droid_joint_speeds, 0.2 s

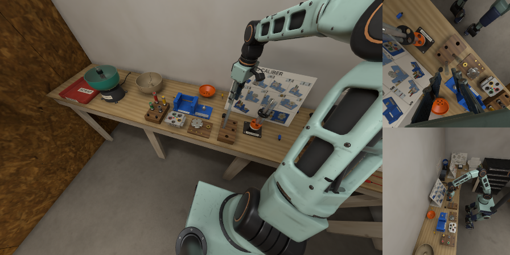R joints 15 28 37 93 -18 65 -34, 524 107 231, 0 1 -100, -87 49 0, 34. Torso joints 353. Base. Camera -13 158 678, 54 18 -82, 32 -95 0

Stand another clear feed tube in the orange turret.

[-0.04, 0.09, -0.06, 0.15, -0.07, -0.23, 0.06, 0.76, 0.000, 0.000, 0.000, 0.00]
